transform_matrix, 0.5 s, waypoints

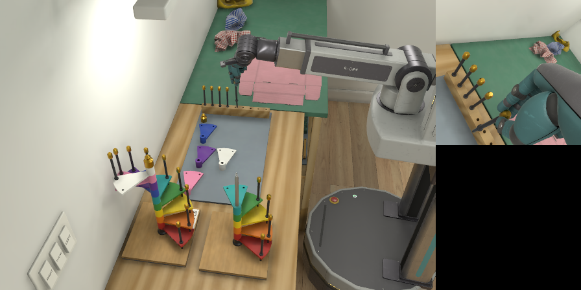R 651 6 1016, -4 0 -100, 54 -84 -2, 5, tips 15 38 122, 24 58 122, 6 59 123, -8 29 64, -17 31 56. Base. Camera 290 1380 1966, 23 -71 -67, -96 -27 -4
matrix: 0.843 0.537 -0.037 0.651 0.538 -0.843 0.005 0.006 -0.028 -0.024 -0.999 1.016; gripper: 0.005; thumb: 0.015 0.038 0.122; index: 0.024 0.058 0.122; middle: 0.006 0.059 0.123; ring: -0.008 0.029 0.064; little: -0.017 0.031 0.056
base: 0.000 0.000 0.000

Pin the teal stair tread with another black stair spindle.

matrix: 0.752 0.656 -0.069 0.593 0.656 -0.754 -0.022 0.182 -0.067 -0.029 -0.997 1.064; gripper: 0.000; thumb: 0.015 0.048 0.118; index: 0.023 0.054 0.121; middle: 0.006 0.052 0.120; little: -0.016 0.031 0.057
